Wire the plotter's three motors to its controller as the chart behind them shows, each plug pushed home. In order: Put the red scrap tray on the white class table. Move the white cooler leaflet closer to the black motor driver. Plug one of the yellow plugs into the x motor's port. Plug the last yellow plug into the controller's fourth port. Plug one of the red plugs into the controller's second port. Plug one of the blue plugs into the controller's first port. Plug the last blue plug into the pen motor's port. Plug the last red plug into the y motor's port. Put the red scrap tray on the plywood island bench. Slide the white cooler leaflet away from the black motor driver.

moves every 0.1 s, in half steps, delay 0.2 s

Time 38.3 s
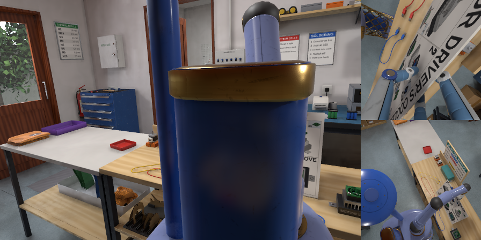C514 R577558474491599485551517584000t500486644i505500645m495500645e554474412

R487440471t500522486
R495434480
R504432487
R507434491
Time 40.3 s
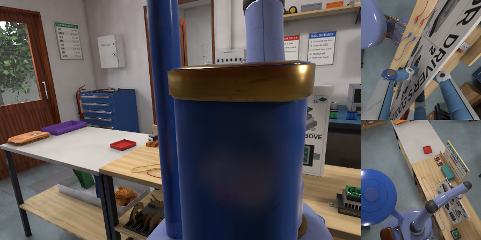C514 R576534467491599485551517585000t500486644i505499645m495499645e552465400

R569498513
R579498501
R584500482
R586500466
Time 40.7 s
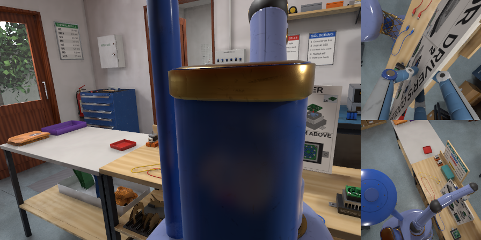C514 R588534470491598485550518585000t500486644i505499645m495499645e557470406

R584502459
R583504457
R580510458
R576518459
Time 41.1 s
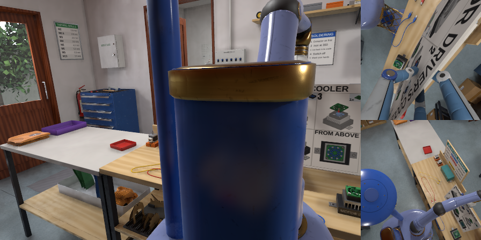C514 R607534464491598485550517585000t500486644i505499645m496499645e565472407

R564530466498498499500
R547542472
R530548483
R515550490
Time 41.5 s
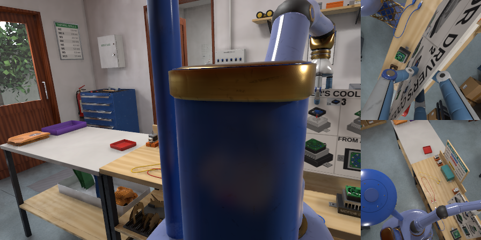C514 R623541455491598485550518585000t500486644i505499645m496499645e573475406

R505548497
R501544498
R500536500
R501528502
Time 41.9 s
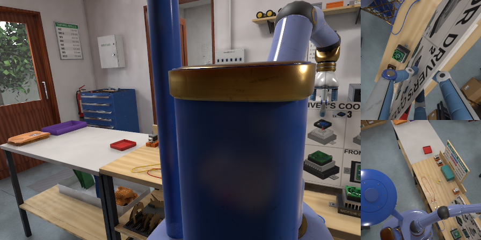C514 R625551454491598485550518585000t500486644i505499645m496499645e574476406

R503522505
R504518509
R508512515
R511514520
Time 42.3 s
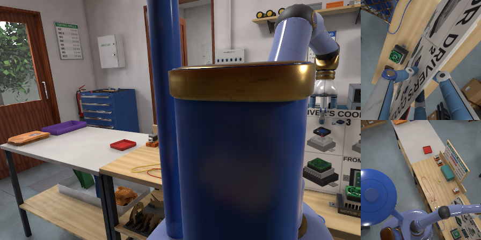C514 R625557455491598485550518585000t500486644i505499645m495499645e575478408

R514516525
R516516525
R516518525
R514518525
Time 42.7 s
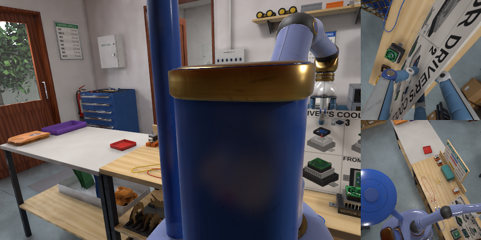C514 R628559460491598485550518585000t500487644i505500645m496500645e577482411

R512516522
R512516518t500521487
R509512513
R506508508
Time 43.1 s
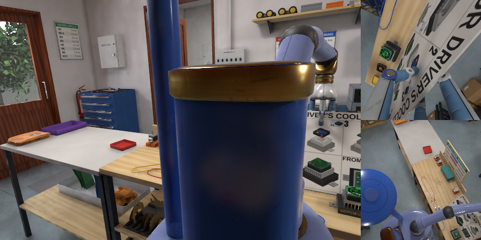C514 R631562465491598484550518585000t500487643i505500645m496500645e582490416

hold
hold
hold
R501504498502500499500t500511494i483492488m517491488
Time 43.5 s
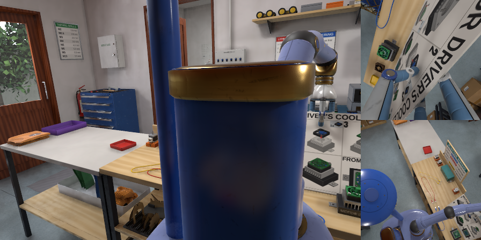C514 R632562466491598484550518585000t500487643i505500645m496500645e583492417

Rt500499500i499500500m501500500
Ri501500500m499500500
Rt500499500i501500500m499500500
Rt500498500i501500499m499500499
Rt500497500i501500499m498500499
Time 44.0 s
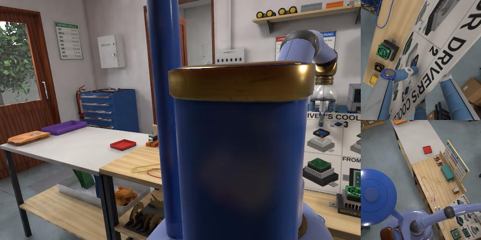C514 R632563466491598485550518585003t500485643i507502646m494502646e583492417

Rt500489502i512507500m488507500
Rt500479503i521514500m478514500
Rt500478502i522515501m472518499
Rt500480501i519513501m470519497
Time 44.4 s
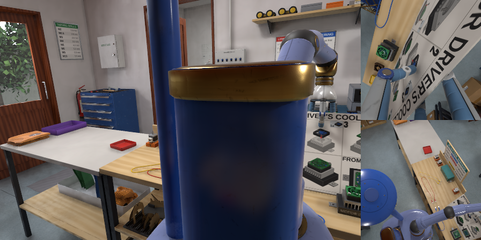C514 R632563466491598485550517585017t500478645i513505645m488505645e582491417

Rt500486501i513509501m483511500
Rt500493500m495503501
Rt500499500m503498502
Rt500503500
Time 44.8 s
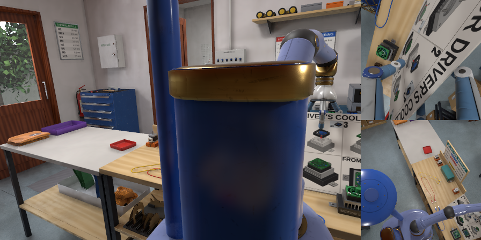C514 R632563466491599485550517585073t500454647i535520647m459524645e582491416

Rt500504500
hold
hold
hold
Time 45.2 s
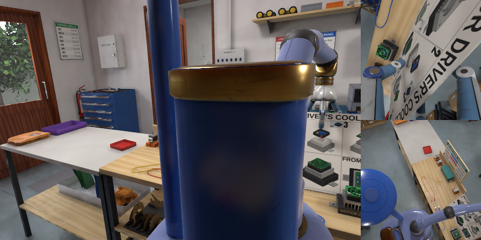C514 R632563466491599485550517585070t500457647i537521647m463522646e582491416

R501494502
R502484507
R505472512
R507460512
R507450510
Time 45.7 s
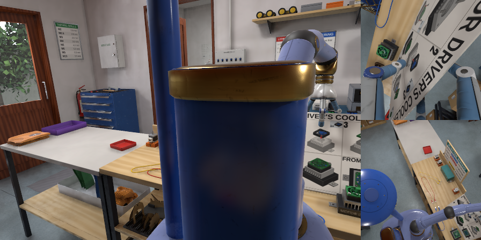C514 R632561467491599485550517585070t500457647i537521647m463521646e583492417

R504444507
R501450504
R499466502
R500482500
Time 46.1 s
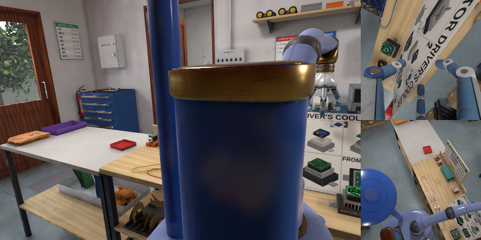C514 R634550469491599485550517585070t500457647i537522647m463521646e585495418

hold
hold
hold
R496496493
R488492482
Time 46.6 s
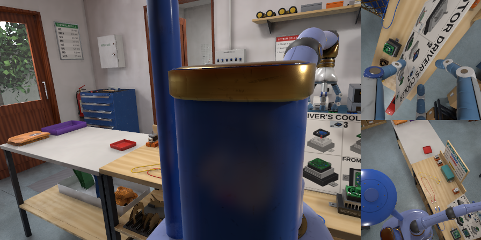C514 R633547470491599485550517585070t500457647i537522647m463521646e586497418

R471488471503498497500
R453490468504496493500e430408461
R428500475508494486500
R409514493512490479500
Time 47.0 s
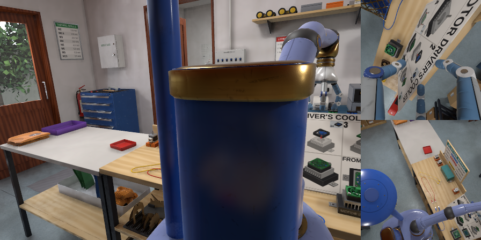C514 R631546466492599486549516585070t500457647i537522647m463521646e581488415

R396524506515488475500
R392532515518488474500
R393538526520488472500
R395540533521488471500
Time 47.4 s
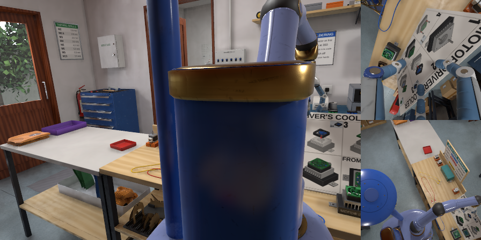C514 R613548464507600495545502589070t500457647i537522647m463521646e562469404

R396540537521490471500
R398542538521490471500
R402542537521492471500
R409538535520494474500
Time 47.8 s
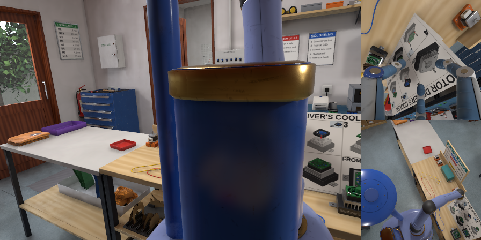C514 R589558472530595513534477591070t500457647i537522647m463521646e544462395

R430528526516496482500
R454518516510496486500
R479510507
hold
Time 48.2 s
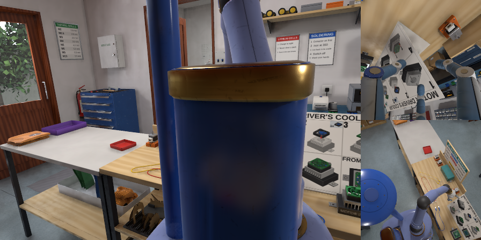C514 R573564478543587524526462589070t500457647i537522647m463521646e535463397

hold
hold
hold
B500503500
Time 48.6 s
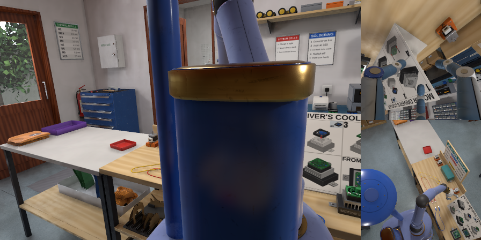C514 R571566479546585527524459588070t500457647i537522647m463521646e532464398

B500509500
R498500501 B499517499
B499524499
B499529499
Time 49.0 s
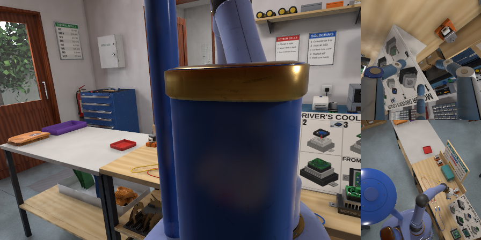C514 R569566480546585527524459588070t500457647i537522647m463521646e531464398

B499534499
B498539498
B498544498
B498547498
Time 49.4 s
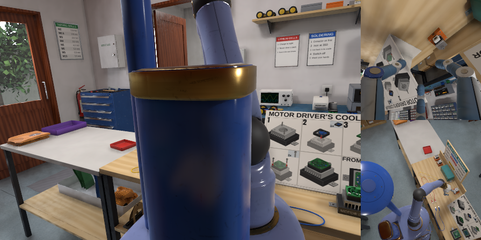C514 R557566486546585526524460588070t500457647i537522647m463521646e520464404

B498548498
B498549498
B498549498
B498549498
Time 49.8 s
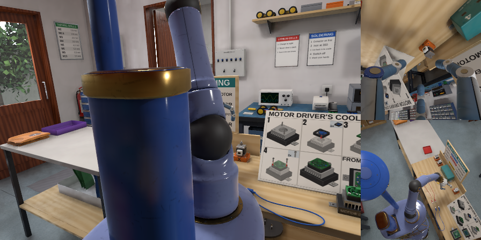C514 R540566495546585526525460588070t500457647i537522647m463521646e503464413

B498546498
B499542498
B499538499
B499533499
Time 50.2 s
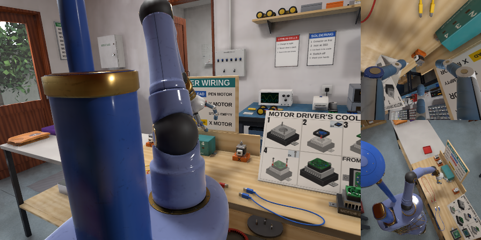C514 R522566505546585526525460588070t500457647i537522647m463521646e482464424

B499527499
B499521499
B499514499
B499507500
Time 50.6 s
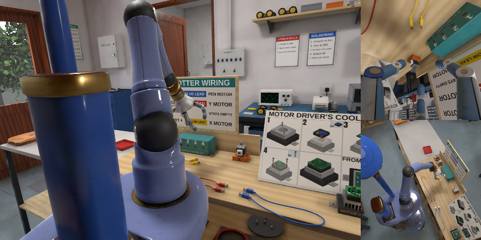C514 R512566510546585526525460588070t500457647i537522647m463521646e473464429

hold
hold
hold
Rt500504500i497498500m503498501
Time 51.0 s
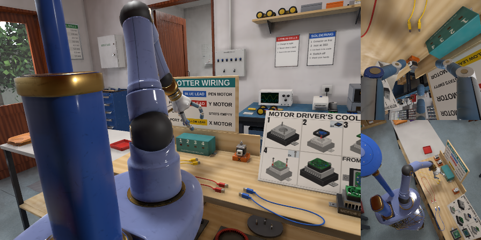C514 R510566511546585526526460588070t500457647i537522647m463521646e470464431

Rt500513500i490494501m508496503
Ri489494501m512493500
Ri489493500m517490495
Ri490494499m517490495
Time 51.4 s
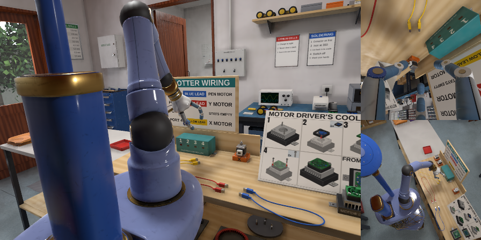C514 R510566511546585526526460588058t500465647i532519647m467519648e470464431

Rm516491493
Rm515491492
Rm515492491
Rm514492490
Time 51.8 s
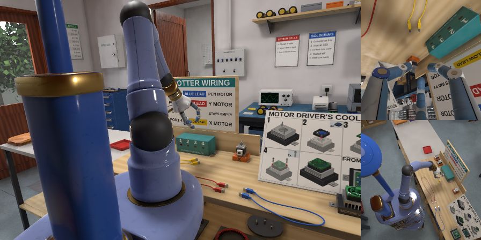C514 R510566511546585526526460588029t500470647i521512647m489506640e470464431

Rm513493489
Rm512493488
Rm511493487
Rm507496496
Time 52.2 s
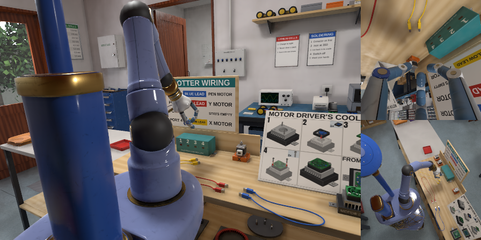C514 R510566511546585526526460588022t500470647i520512647m503498629e470464431

Rm509495486
Rm508495486
Rm506496488
Rt500501499m503498490
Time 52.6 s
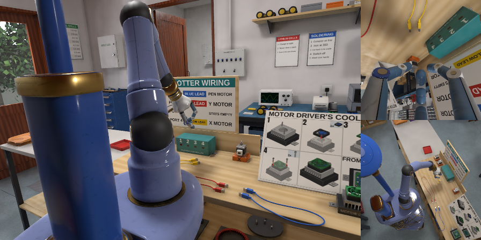C514 R510566511546585526526460588032t500470647i520512647m516491613e470464431

Rt500504497m501500492
Rm500500493
Rt500503498m500500494
Rt500503498m499500494
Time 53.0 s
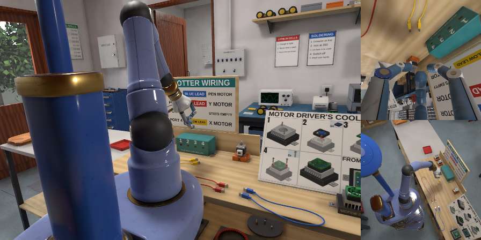C514 R510566511546585526526460588032t500473644i520512647m519489602e470464431

Rt500503497m499501494
Rt500503497
Rt500502498
hold
R500502500t500501499
R500510500
R498524499
R498546499
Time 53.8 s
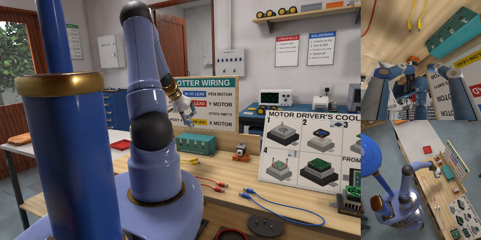C514 R510566511546585526526460588028t500478640i520512647m518490595e470464431

R496566501
R496578499500498500500
R494584500
R494586500
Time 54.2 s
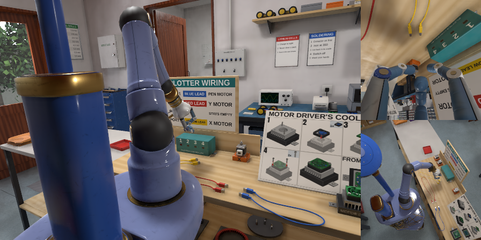C514 R509575511546585525526460588027t500478640i520512647m518490595e467467436

R494586498500498500500
R494580498
R494572498502498501500
R496552501502498501500
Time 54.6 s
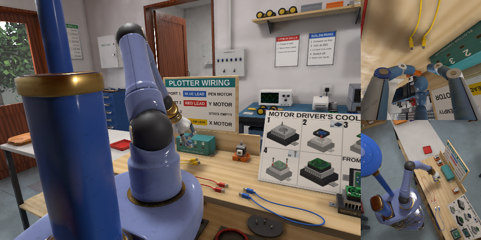C514 R508595511546585525525460588027t500478640i520512647m518490595e459480449

R498534499
R500516500
hold
hold
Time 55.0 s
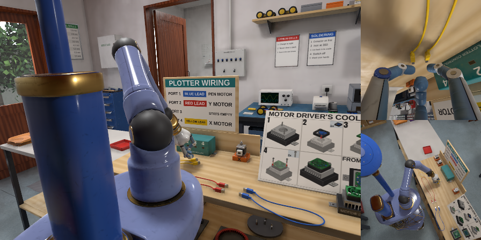C514 R508605511546585526524459588027t500478640i520512647m518490595e454486453

hold
hold
R506508493498496499500
R512516487497492497500
R518526487497490497500
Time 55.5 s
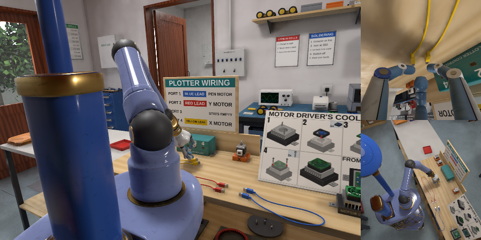C514 R508606511546585527524459588027t500478640i520512647m518490595e454486454

R520530489497490497500
R514526494
R507518498
hold
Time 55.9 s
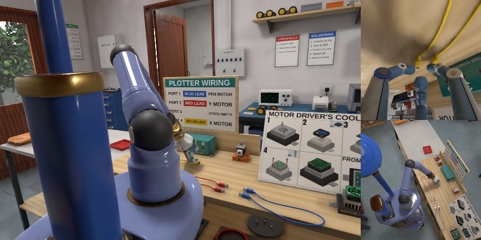C514 R511611508546585527517461591027t500478640i520512647m518490595e451492457

R502502501
hold
hold
R495502496
R491504495
